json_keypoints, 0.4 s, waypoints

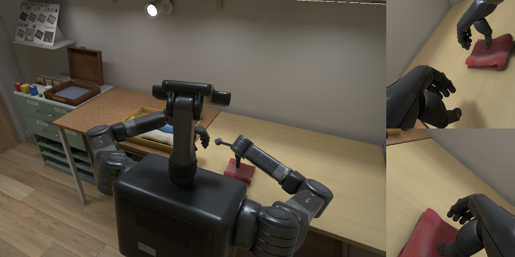R 589 4 810, 13 6 -99, 99 6 13, 50, tips 15 14 125, 21 79 125, 4 79 125, -12 80 122, -27 82 109. L 554 190 855, 3 -10 -99, -75 65 -9, 30, tips 15 -25 125, 21 -69 126, 4 -69 126, -12 -70 122, -27 -72 110. Base. Camera -365 -230 1602, 76 38 -54, 44 -90 -1
{"right": {"points": [573.5, -3.6, 929.0, 554.2, 1.4, 805.6, 623.7, 5.7, 814.9], "thumb": [15.3, 14.0, 124.7], "index": [21.0, 79.1, 125.4], "middle": [4.2, 79.4, 125.5], "ring": [-12.2, 79.8, 122.0], "little": [-27.4, 82.1, 109.1]}, "left": {"points": [550.0, 202.2, 974.0, 535.0, 206.4, 852.4, 572.4, 174.0, 856.9], "thumb": [14.6, -24.5, 124.7], "index": [21.1, -69.2, 125.6], "middle": [3.9, -69.2, 125.5], "ring": [-12.3, -69.7, 121.5], "little": [-27.3, -72.4, 109.5]}, "base": [0.0, 0.0, 0.000]}

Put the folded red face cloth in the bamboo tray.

{"right": {"points": [563.4, -3.7, 940.4, 527.6, 0.5, 820.7, 597.9, 4.7, 820.5], "thumb": [15.3, 14.1, 124.7], "index": [21.3, 78.7, 125.8], "middle": [4.3, 79.9, 125.3], "ring": [-12.5, 79.2, 121.8], "little": [-27.3, 81.5, 108.9]}, "left": {"points": [550.0, 201.9, 974.1, 535.0, 206.2, 852.6, 572.5, 173.7, 857.0], "thumb": [14.7, -24.6, 124.9], "middle": [3.8, -69.1, 125.6], "ring": [-12.3, -69.7, 121.6], "little": [-27.1, -72.9, 109.5]}, "base": [0.2, 0.0, 0.000]}
